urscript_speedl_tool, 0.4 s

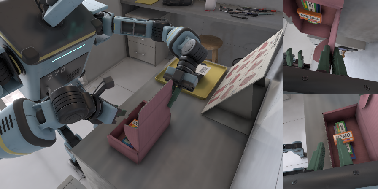R -96 453 428, 41 71 57, 80 2 -60, 27. L 74 468 470, -49 59 -64, 80 1 -60, 7. Base. Camera 1372, -3 67 74, 100 4 0

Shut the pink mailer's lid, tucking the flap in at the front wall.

speedl(in_tool([0.199, 0.098, -0.076, -0.01, -0.01, 0.02]), a=5) # right
rq_move(180) # right
speedl(in_tool([0.000, 0.000, 0.000, 0.00, 0.00, 0.00]), a=5) # left
rq_move(238) # left
set_base([0.000, 0.000, 0.000])
